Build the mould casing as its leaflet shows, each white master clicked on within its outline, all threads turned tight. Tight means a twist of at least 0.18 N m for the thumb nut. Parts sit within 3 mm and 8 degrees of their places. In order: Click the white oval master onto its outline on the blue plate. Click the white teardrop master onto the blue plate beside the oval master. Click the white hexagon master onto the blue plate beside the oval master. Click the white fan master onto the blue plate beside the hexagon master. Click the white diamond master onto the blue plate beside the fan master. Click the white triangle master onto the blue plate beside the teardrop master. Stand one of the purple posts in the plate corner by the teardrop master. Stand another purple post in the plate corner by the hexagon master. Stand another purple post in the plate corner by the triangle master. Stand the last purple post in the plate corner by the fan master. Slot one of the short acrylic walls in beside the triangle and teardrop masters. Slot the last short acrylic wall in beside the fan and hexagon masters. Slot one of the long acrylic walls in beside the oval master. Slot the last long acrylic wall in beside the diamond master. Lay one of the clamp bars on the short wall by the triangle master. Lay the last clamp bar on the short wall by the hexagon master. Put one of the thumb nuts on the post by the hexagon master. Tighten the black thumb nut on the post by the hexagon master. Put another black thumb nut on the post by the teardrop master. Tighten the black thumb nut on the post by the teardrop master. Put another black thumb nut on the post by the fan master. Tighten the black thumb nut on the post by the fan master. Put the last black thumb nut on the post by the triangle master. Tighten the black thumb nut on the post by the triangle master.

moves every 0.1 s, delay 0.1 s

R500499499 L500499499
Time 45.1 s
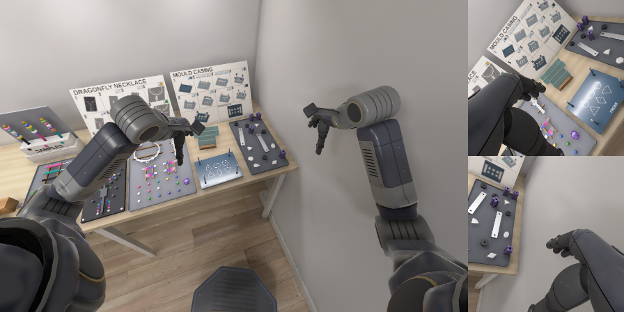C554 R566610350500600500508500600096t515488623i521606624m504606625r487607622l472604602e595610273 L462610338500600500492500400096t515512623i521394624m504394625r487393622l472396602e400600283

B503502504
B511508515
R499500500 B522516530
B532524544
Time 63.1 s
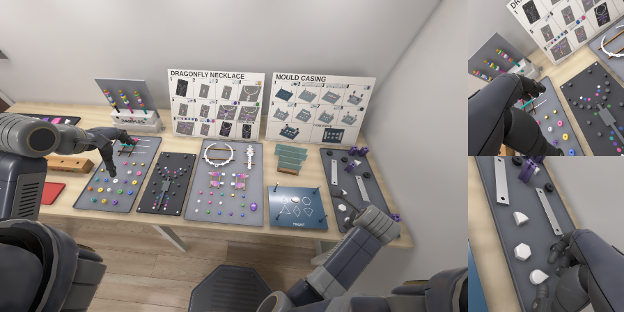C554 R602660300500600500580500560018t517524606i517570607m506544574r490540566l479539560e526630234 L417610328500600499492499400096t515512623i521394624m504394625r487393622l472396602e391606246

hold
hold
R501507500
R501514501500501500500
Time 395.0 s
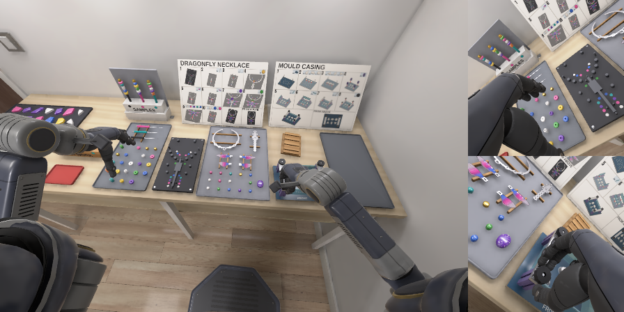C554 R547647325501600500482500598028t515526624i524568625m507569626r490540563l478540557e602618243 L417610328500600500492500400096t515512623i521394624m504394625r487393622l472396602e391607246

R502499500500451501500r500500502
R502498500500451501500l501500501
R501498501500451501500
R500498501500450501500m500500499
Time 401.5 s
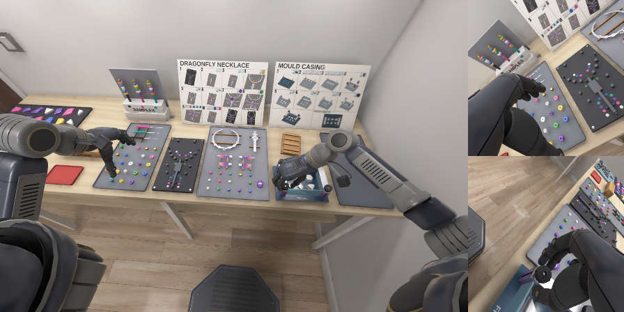C554 R547647325500600501402500479029t515525624i524569625m506569625r490540566l479539560e612596268 L417610328500600499492500400096t515512623i521394624m504394625r487393622l472396602e391607246

R499500500500446500500e472480547
R499500500500447500500
R499499500500452500500
R500499499500472500500
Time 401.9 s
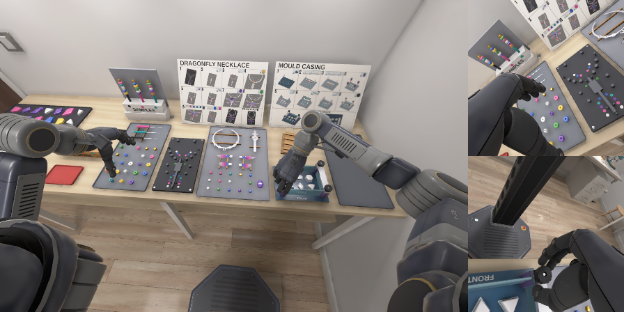C554 R547647325500600500440500420029t515525624i524569625m506569625r490540566l479539560e600587288 L417610328500600499492499400096t515512623i521394624m504394625r487393622l472396602e391607245

R501500499501491499500e495493507
hold
R501500499500500500500t500504500i500497500m500495500
hold
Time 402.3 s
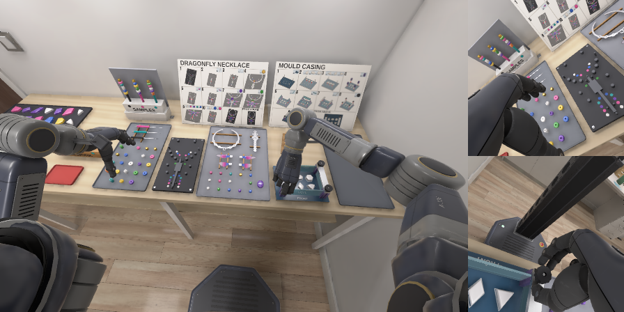C554 R547647325500600501472501404029t515525624i524569625m506569625r490540566l479539560e596584293 L417610328500600499492500400096t515512623i521394624m504394625r487393622l472396602e391607245

Rt500504500i500497500m500495500
R500499499t500504500i500497500m500501499
Ri500497500m500501499
Rt500500499i500501500m500498499
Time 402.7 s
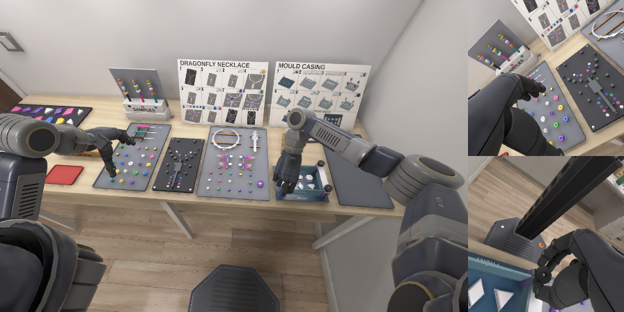C554 R547647325500600500472500404022t515529624i524565625m506567625r490540566l479539560e596585293 L417610328500600499492500400096t515512623i521394624m504394625r487393622l472396602e391607246

Rt500505498i499499499m500495499r500500499l500500499
Rt501509497i499496498m500493498r500500497l500500497
R501500499500505500500i499495499l501500497
R501500499500525500500t501506499i500497500m500495499r500500497
R501499499501544500500r500500497l501501497e525515471
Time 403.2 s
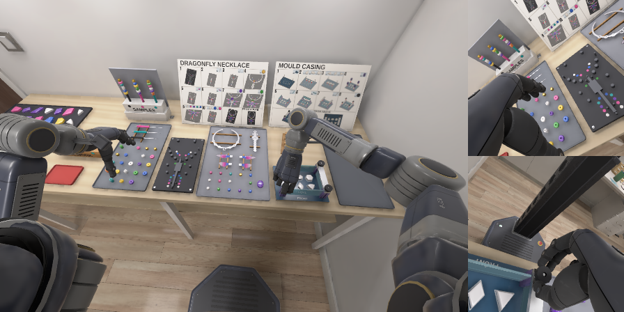C554 R547647325500600500465500406020t515531623i524565625m507566625r490540563l479539557e597585292 L417610328500600499492499400096t515512623i521394624m504394625r487393622l472396602e391607245

R502499498501552501500t500506499
R501500498500553501500i499496499m499494498r500500497e528518456
R501500498500554501500t500508498r500501497l500500498
R501500498500554500500t501509498i499495499m499493498l500500498e520517450
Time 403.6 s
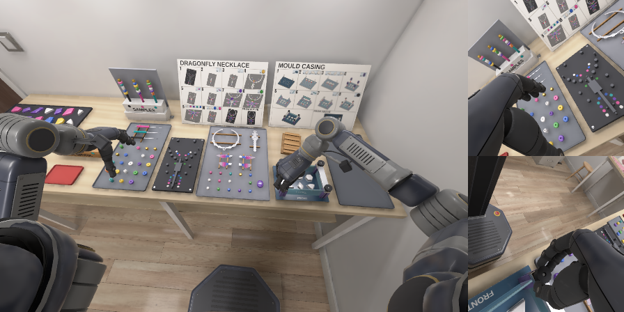C554 R547647325500600500409501459020t515531624i524565625m506566625r490540560l479540554e608592277 L417610328500600500492500400096t515512623i521394624m504394625r487393622l472396602e391607246

R500500499500553500500t501510497r500501497l500500498
R500500499500552500500m500493497l500501498
R500500499500551500500r500501498e505513460
R500500498500550500500i499495498
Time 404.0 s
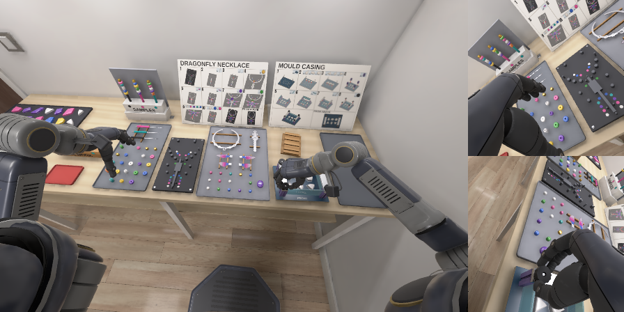C554 R547647325501600500404501528019t515531624i524565625m506565625r490541557l479540552e615600256 L417610328500600499492500400096t515512623i521394624m504394625r487393622l472396602e391607246

R500500498500548500500
R499500499501548500500r499501499l500501500
R499499499501550500500
R500499500500552500500
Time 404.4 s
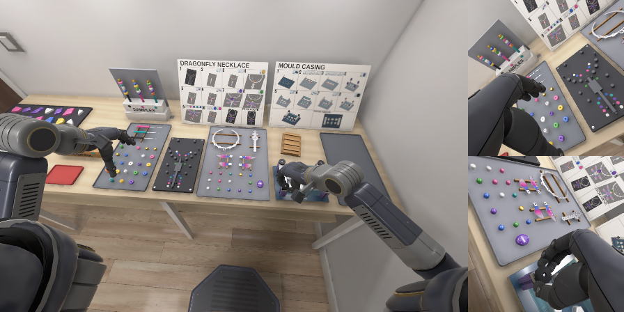C554 R547647324500600500456500590019t515531624i523564625m506565625r490542556l478541551e611609244 L417610328500600499492499400096t515512623i521394624m504394625r487393622l472396602e391607246

R500499501500554500500
R500499501500554500500
R500500500500552499500e453522527
R501500499499549499500i500498500m500495499r500501500e467508537
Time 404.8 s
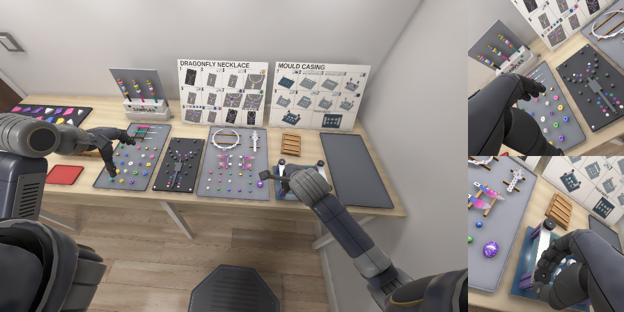C554 R546647325499600501535500594019t515530624i523563624m506564625r490542556l478542551e590626246 L417610328500600500492500400096t515512623i521394624m504394625r487393622l472396602e391607246

R501500499499538499500t500506499i500499500m500497499
R501500499500519499500t500501500i500499500m500499500r500499500
Rt500498500i500501500m500501500r500499500
Rt501498500i500503500m500502500
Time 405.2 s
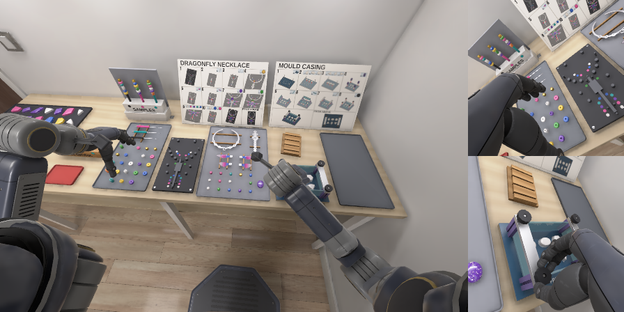C554 R546647325500600501572499570021t514529624i524564625m506565625r490542556l478542551e580628256 L417610328500600499492499400096t515512623i521394624m504394625r487393622l472396602e391607246

R501500498499500500500
R500500499
Rt500499500r500500501l500500501
Rt500498500m500501500r500500503l501498503
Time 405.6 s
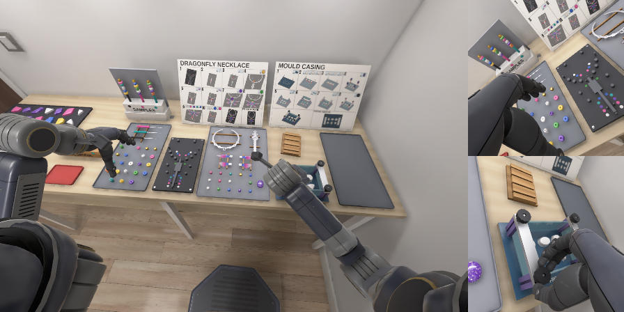C554 R546647325500600500572500569025t515527624i524567625m506567625r490542556l478542551e580628257 L417610328500600499492500400096t515512623i521394624m504394625r487393622l472396602e391607246

R501500498500491500500i500501500r500499503l500499503
R501500498500473500500m500501500r500499507l501498505e507505472
R501499498500459500500
R501498498501453500500i500501501l500500503
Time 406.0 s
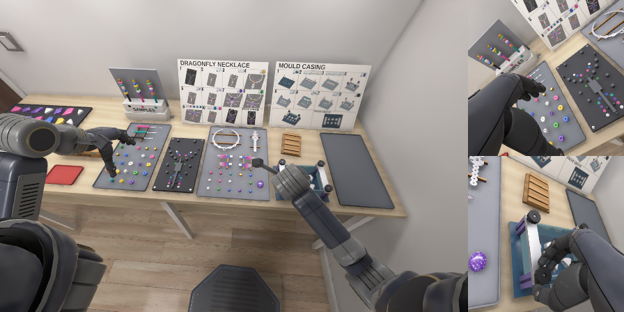C554 R546647324500600500551500586027t515526624i524567625m506568625r490541562l478540556e581628251 L417610328500600499492499400096t515512623i521394624m504394625r487393622l472396602e391607246

R502499499501451500500r500500502l500500502
R502500499501450500500r500500502l500500502e548473486
R501500499500448501500
R502500498499448501500
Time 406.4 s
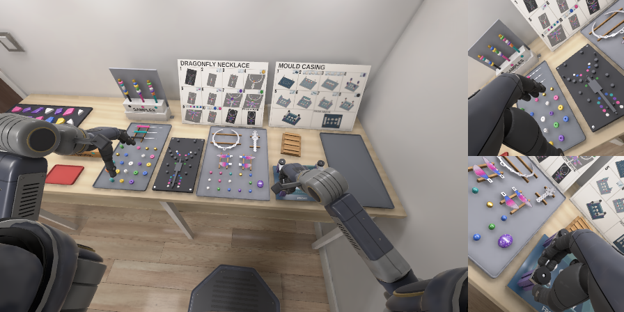C554 R547647325501600500478500597028t515526624i524568626m506568625r490541565l478539559e596623241 L417610328500600500492500400096t515512623i521394624m504394625r487393622l472396602e391607246

R503499499500449501500
R502498500500449501500
R501498500500449501500
R500498501501449501500
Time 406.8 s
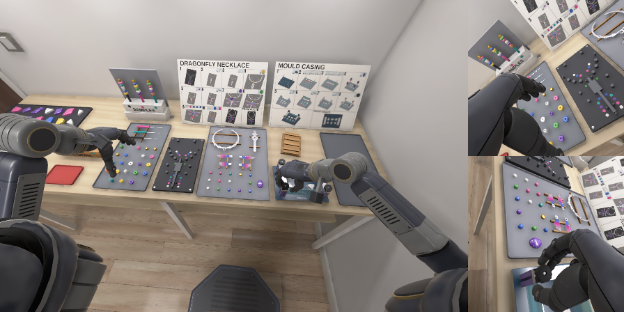C554 R547647324501600500415501553028t515525624i524569626m506568625r490541566l478539559e613605248 L417610328500600499492500400096t515512623i521394624m504394625r487393622l472396602e391607246

R500498501500447501500e497480546
R500499501500446500500
R500499501501447500500
R500499500500447500500e479481550
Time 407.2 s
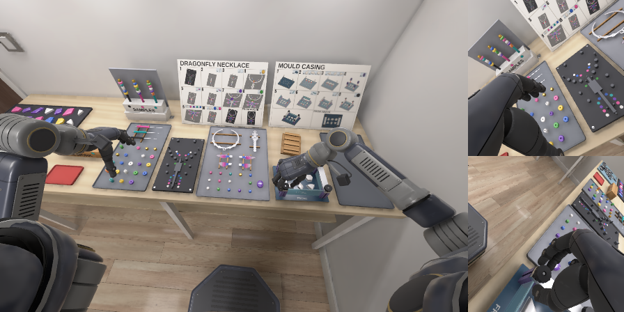C554 R547647325501600500403501476028t515525624i524569626m506568625r490541566l478539559e612596267 L417610328500600499492500400096t515512623i521394624m504394625r487393622l472396602e391607246

R500499500500447500500
R499500500500447500500e471480544
R499500500500447500500
R500499500500463500500
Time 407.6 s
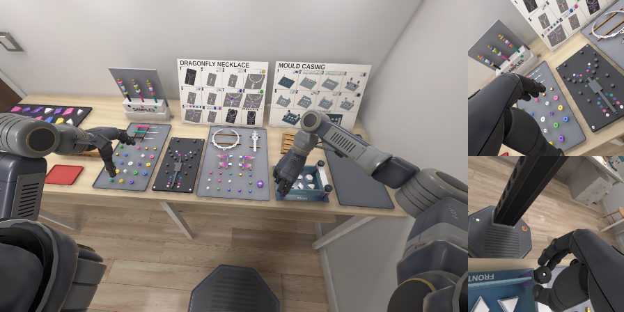C554 R547647325500600500450500413028t515525624i524569626m506568625r490541566l478539559e602588287 L417610328500600499492499400096t515512623i521394624m504394625r487393622l472396602e391607245

R500499499500485499500
hold
R501500498501500500500t500501500i500497500m500498500
Rt500504500i500494500m500495500
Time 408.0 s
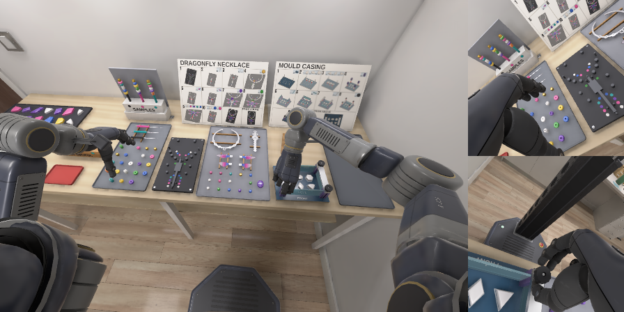C554 R547646325500600500472500404028t515525624i524568626m506568625r490541566l478539559e596585293 L417610328500600499492500400096t515512623i521394624m504394625r487393622l472396602e391607246

Ri500494500m500495500
R500500499500500500500t500504501i500498500m501500500
R501500500t500504500i500499499m500501499
Rt500502499i499496499m500497499
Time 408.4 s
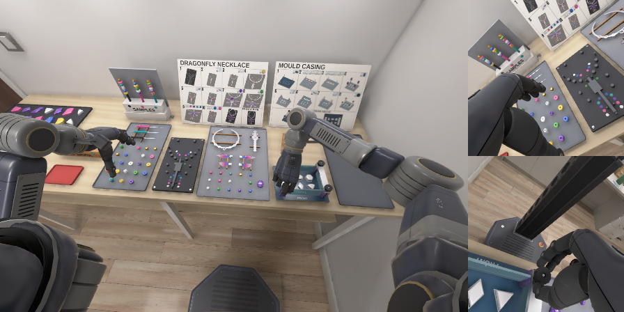C554 R547646325500600500472500404022t515529625i524565626m507566626r490541566l478539559e596585293 L417610328500600500492500400096t515512623i521394624m504394625r487393622l472396602e391607246

Rt501506498i499492498m499493498r500500498l501500499
Rt501509497i499490498m500491498r500500497l501500497
R501499499500501500500t501510497
R501499500500516500500r500500497e508503492
R501500500500538500500t501511497r500500497l501500498e522509476
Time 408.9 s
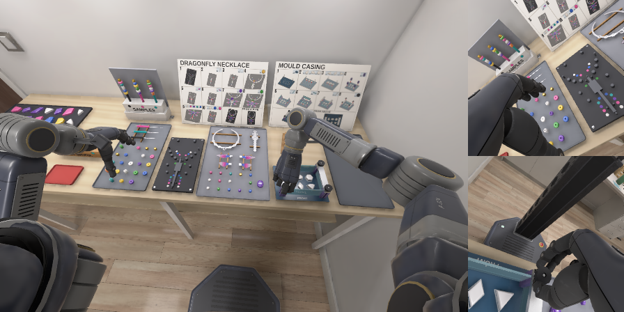C554 R547646325500600500472500404019t515530624i524563626m507565625r490541563l479539557e596585293 L417610328500600500492500400096t515512623i521394624m504394625r487393622l472396602e391607246

R501500499501551501500t501510497l501501498
R502499499501554501500r500500497l500501498e530518457
R502499499500554500500
R501499499500554500500m499492497r500501497l500500498e522517451
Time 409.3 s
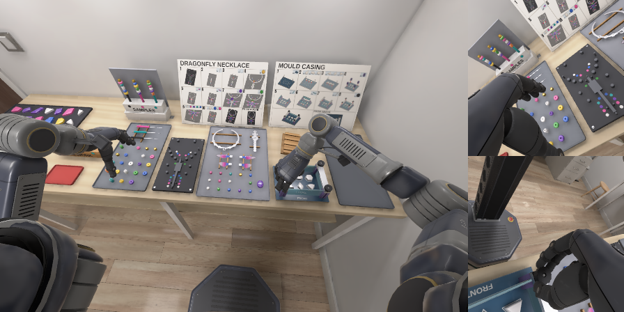C554 R547647325500600500418500442019t515531624i525563626m507565626r490541560l479540554e607591279 L417610328500600499492500400096t515512623i521394624m504394625r487393622l472396602e391607246

R501499499501555501500
R501499499501555501500t502510497r500501498l500501498e512516450
R501499499500553500500
R501500499500551500500
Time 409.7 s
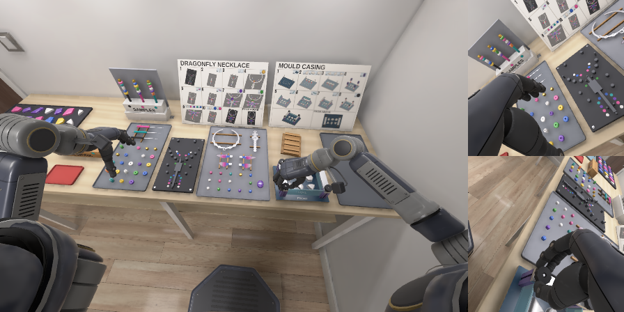C554 R547647324500600500400500510019t515530624i525563626m506565626r490541558l479540553e615599258 L417610328500600499492499400096t515512623i521394624m504394625r487393622l472396602e391607246

R501500499501549500500r500501499l500501499
R500499499501549500500
R500499499500550501500
R500499499501552501500
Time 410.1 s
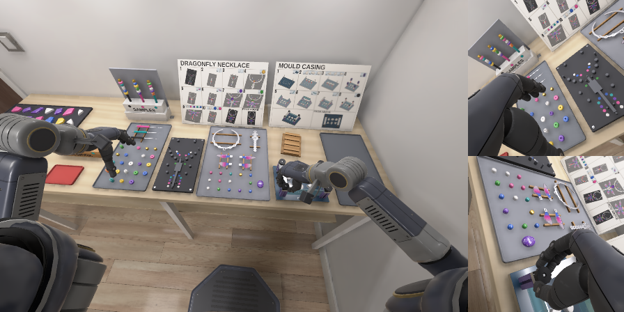C554 R547647324501600500434501575019t515530624i525563626m506565625r490542557l478542551e612607245 L417610328500600499492499400096t515512623i521394624m504394625r487393622l472396602e391607246

R500499500501553500500
R500498500500554499500
R500499500500553499500e449526524
R500500499500550500500e463512533
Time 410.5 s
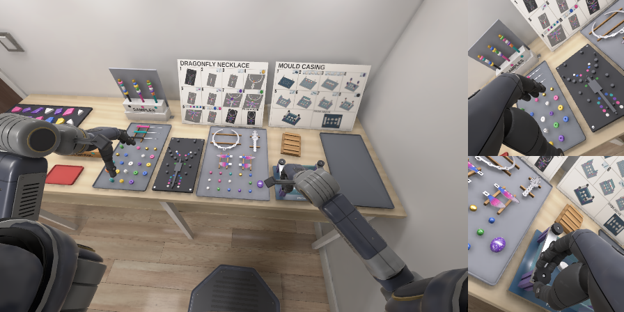C554 R546647325500600500517500599019t515529624i525562626m506564625r490542556l478542551e592624245 L417610328500600499492500400096t515512623i521394624m504394625r487393622l472396602e391607246

R501499498500545500500t501509498i499496499m500496499
R500499498500528500500t500503500i500499500m500499500
R500499498t500499500i500501500m500501500
Rt501498500i500502500m500502500
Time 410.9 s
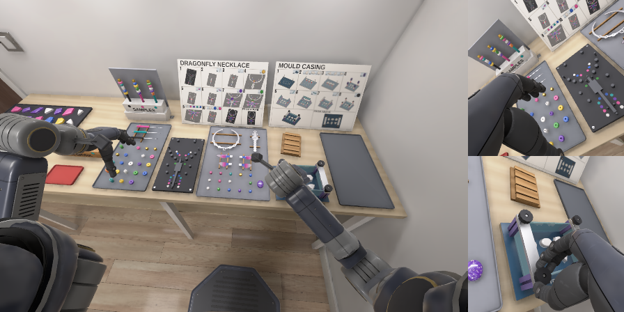C554 R546647325500600501571500570019t515529624i525562626m506565626r490542556l478542551e580628256 L417610328500600499492499400096t515512623i521394624m504394625r487393622l472396602e391607245

Rt501496500i500503500m500503500
hold
Rt500499500i500502500
R501500499500497500500i500501499m500501499
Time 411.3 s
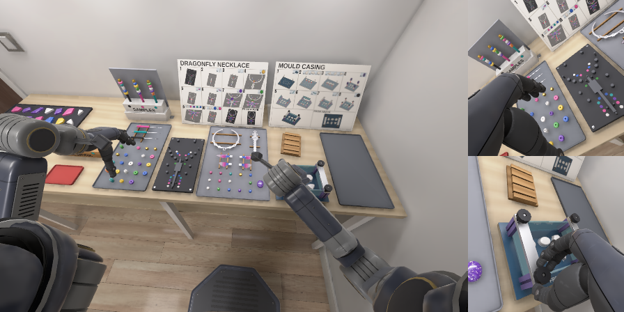C554 R546647325500600501572500570026t515526624i525566626m506568626r490542556l478542551e579628257 L417610328500600500492500400096t515512623i521394624m504394625r487393622l472396602e391607246

R501500499500481500500i500503500r500499501l500499501
R501500499500463500500i499503499r500499504l500500503e510504465
R501499498500454500500t500499500i499502500l500499504
R501498498501452500500r500499507l501498506e532489472
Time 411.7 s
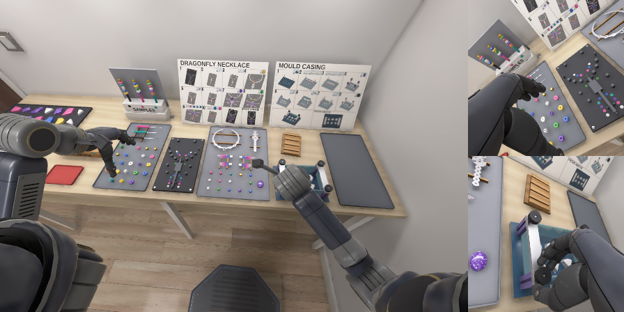C554 R546647325500600500549500587028t515526624i525568626m506569625r490542558l478541552e582629248 L417610328500600499492499400096t515512623i521394624m504394625r487393622l472396602e391607246

R502499499501451500500
R502500499500449500500r500499505l500499502
R502500498500447501500l500500502
R502499498500448501500
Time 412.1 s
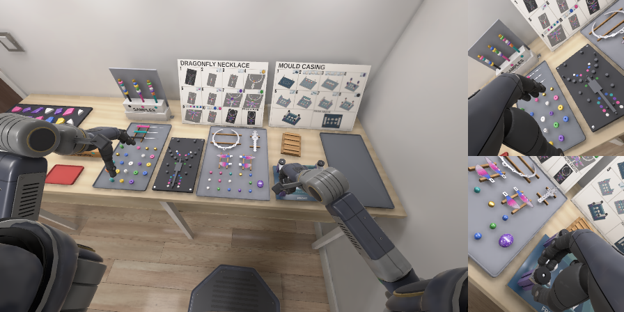C554 R547647325501600500476500597029t515525624i524569626m506569625r490540565l479540558e599620241 L417610328500600499492500400096t515512623i521394624m504394625r487393622l472396602e391607246

R502498500500450501500
R501498501500449501500
R501498501500449501500e511471538
R500498501500448501500
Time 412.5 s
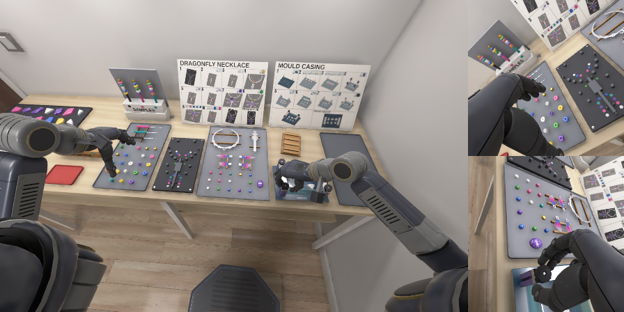C554 R547647324501600500414501552029t515525624i524569626m506569625r490540566l478540559e614604250 L417610328500600500492500400096t515512623i521394624m504394625r487393622l472396602e391607246

R500499501500447501500
R500499500500446501500e486482551
R500499500501446500500
R500499501501447500500
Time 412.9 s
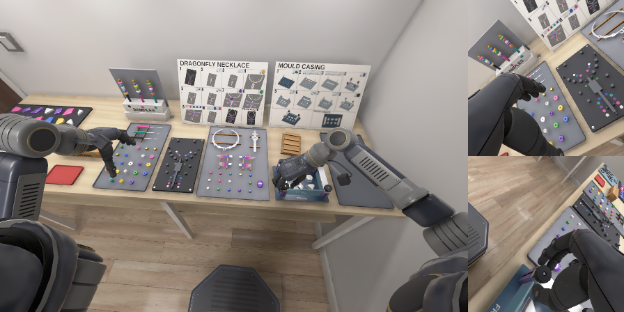C554 R547647325500600500403500474029t515525624i524569626m506569625r490540566l478540559e611595270 L417610328500600499492499400096t515512623i521394624m504394625r487393622l472396602e391607246

R499499500500447500500e471480547
R499499500500447499500
R499500500500455499500
R500501499500476500500
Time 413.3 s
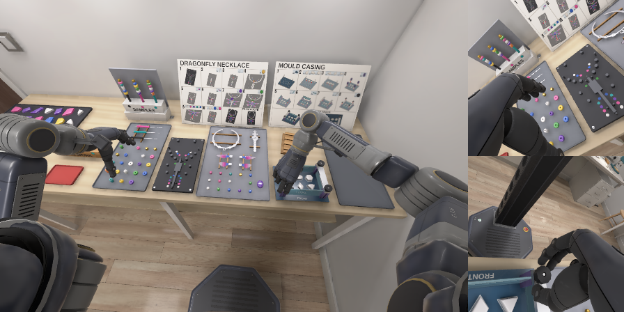C554 R547647325500600500444500417029t515525624i524569626m506569625r490540566l478540559e600587289 L417610328500600499492499400096t515512623i521394624m504394625r487393622l472396602e391607245

hold
hold
Rt500501501i500497500m500498501
Rt500504501i500494500m500496501
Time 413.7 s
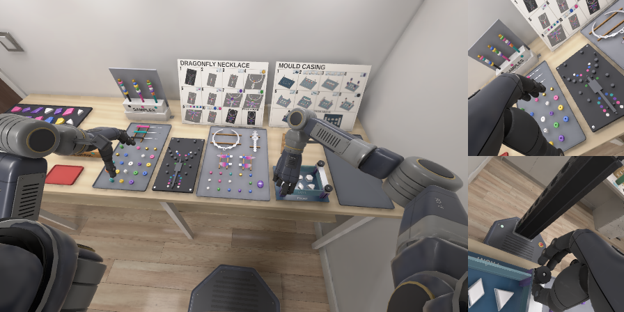C554 R547647325500600500472500404029t515525624i524569626m506569625r490540566l478540559e596586293 L417610328500600499492500400096t515512623i521394624m504394625r487393622l472396602e391607245

Rt500504500m500495500
Rt500506500i500494500m500499500
Rt500505499i500500499m500500499
Rt500502500
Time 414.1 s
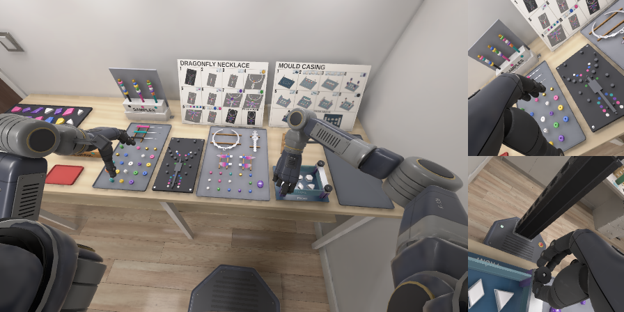C554 R547647325500600500472500404022t515529625i524565626m506567626r490540566l478540559e596586293 L417610328500600499492500400096t515512623i521394624m504394625r487393622l472396602e391607246

Rt500510497i498492498m500492498r500500499
Rt502521492i497484496m499486495r500500497l501500498
R500500499500501500500t503526489i497482494m499483493
R500500499500517500500r500500497l501500497e509502492
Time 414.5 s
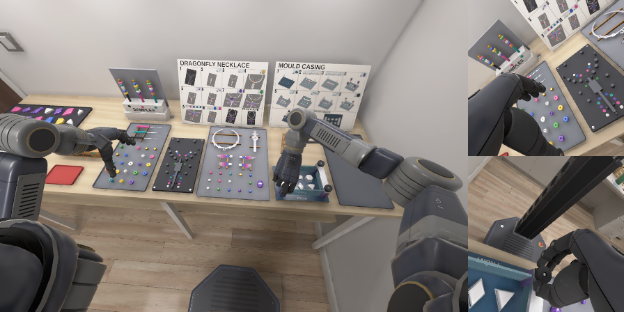C554 R547647325500600500472500404018t515532624i524564626m506566626r490540565l479540559e596586293 L417610328500600499492499400096t515512623i521394624m504394625r487393622l472396602e391607245

R500499499501538500500t503528488i498483494m500484493r500500497
R501499499501549500500t503531486i497482494m500483493l500500498e528515466
R501499499500551501500r500500497l500500498
R501499499500551501500l500500498e525517456
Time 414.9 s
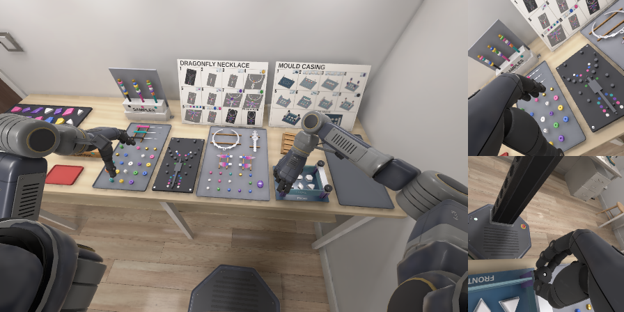C554 R547647325501600501431501427016t516533624i525562625m506565625r491540561l479540556e604589284 L417610328500600499492499400096t515512623i521394624m504394625r487393622l472396602e391607246

R500499499500551500500t503529487i496483493r500500497l500501498
R500499499500551500500l500501498e517515453
R500499499501551500500t503530486i496482493r499501498l500501498
R500499500501550500500t503531486i497482493l500501498
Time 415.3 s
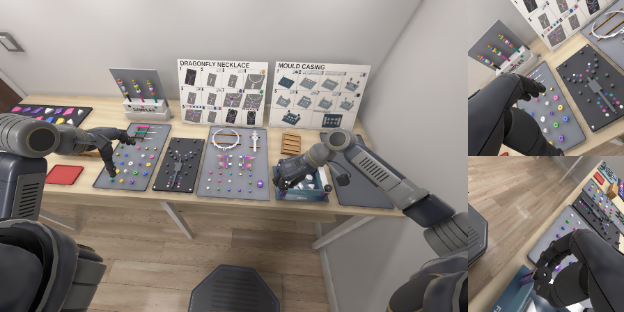C554 R547647324501600500400501496016t515533624i524562626m506565625r491540558l479541553e613597264 L417610328500600500492500400096t515512623i521394624m504394625r487393622l472396602e391607246

R501499500501549500500
R501499500501534501500r500501499e501508477
R501499501501514501500
R501499501
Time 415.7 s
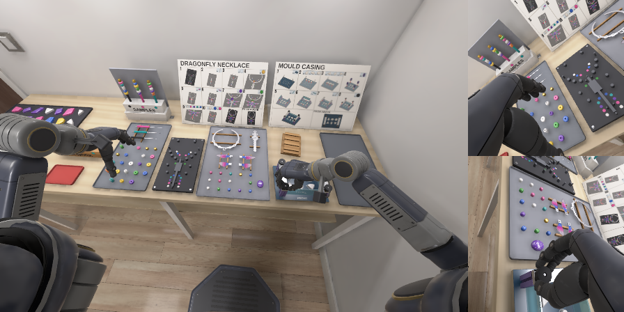C554 R547647324500600500419499559016t514532624i525561625m506565625r490541557l478542551e615602249 L417610328500600500492500400096t515512623i521394624m504394625r487393622l472396602e391607246

Rt505531486r500502499
R501499501500501499500
R501499501500512499500
R501499500500527500500
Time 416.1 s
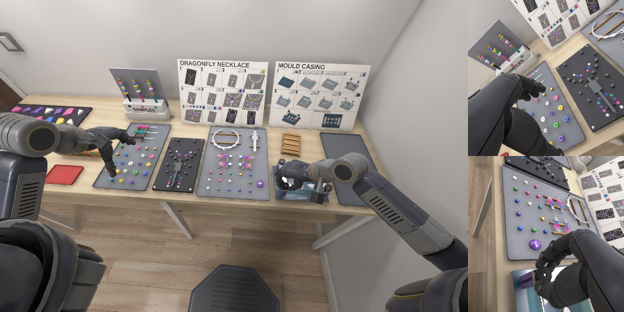C554 R547647324500600500421499561016t514532624i525561625m506565625r490543556l478542551e615602248 L417610328500600499492500400096t515512623i521394624m504394625r487393622l472396602e391607246

R501499500500535500500
R501499500500538499500t507531486
R500499500500539499500
R501499501500538500500t510532485m499483492
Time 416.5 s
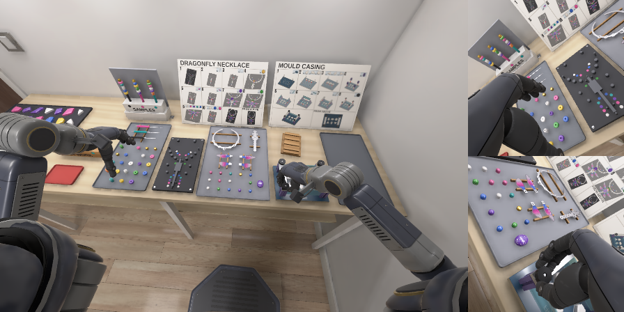C554 R546647324500600501458499591016t511532624i525561625m506565625r490543556l478542551e609612243 L417610328500600499492500400096t515512623i521394624m504394625r487393622l472396602e391607246

R502499500500527500500
R502499500500512499500
Rt513532485
hold
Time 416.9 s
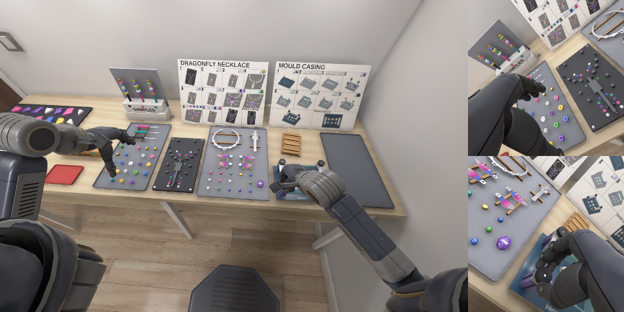C554 R546647324499600501495499600016t510532623i525560625m506565625r490543556l478542551e599621242 L417610328500600499492499400096t515512623i521394624m504394625r487393622l472396602e391607246

hold
hold
R502499500499515499500t514533485
R502499500499529499500
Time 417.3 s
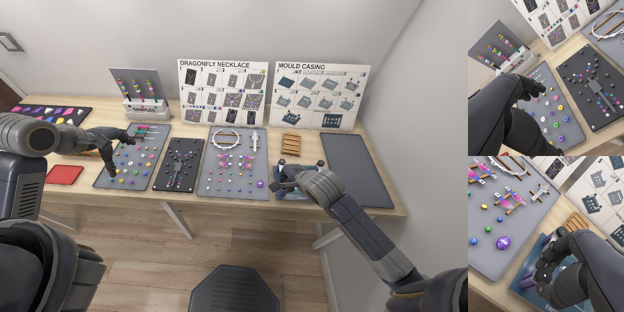C554 R546647325499600501495499600016t511532624i525560625m506564625r490543556l478542551e599621242 L417610328500600499492500400096t515512623i521394624m504394625r487393622l472396602e391607246

R501499499499534499500
R501499499499533499500
R501500499500521499500t515534484
R502499498500508499500
